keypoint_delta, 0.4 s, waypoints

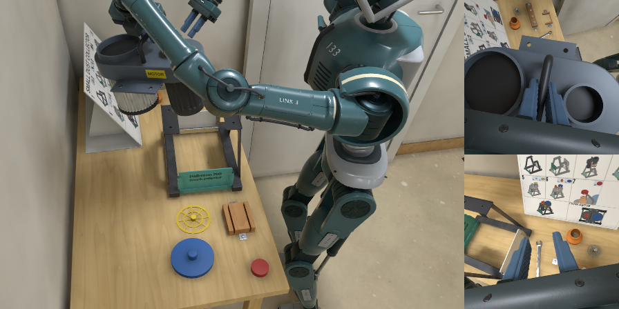R -102 759 1315, -56 69 -45, -62 0 78, 32. L -166 554 925, 14 86 49, 96 -1 -27, 12. Base. Camera 1084, 5 72 70, 100 -6 0

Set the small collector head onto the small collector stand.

R502499500499499500499499500 L545516558532502467564501478
